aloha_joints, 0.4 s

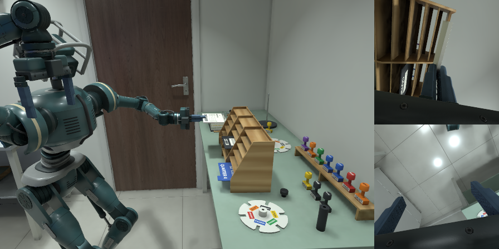R joints -8 136 37 88 -42 109 -154, 356 -323 447, 0 0 -100, 0 100 0, 110. L joints 21 72 -36 121 -22 -58 2, 542 401 197, 95 30 -2, 2 1 100, 4. Torso joints 323. Base. Camera 878 -765 594, -33 88 -33, 94 33 -4
[0.371, 1.248, -0.633, 2.117, -0.385, -1.020, 0.040, 0.04, -0.146, 2.378, 0.652, 1.543, -0.729, 1.895, -2.684, 1.00, 0.323, 0.000, 0.000, 0.000]

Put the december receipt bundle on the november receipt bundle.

[0.132, 1.606, -0.613, 2.032, -0.542, -0.874, 0.561, 0.00, -0.146, 2.379, 0.652, 1.543, -0.729, 1.895, -2.683, 1.00, 0.323, 0.000, 0.000, 0.000]
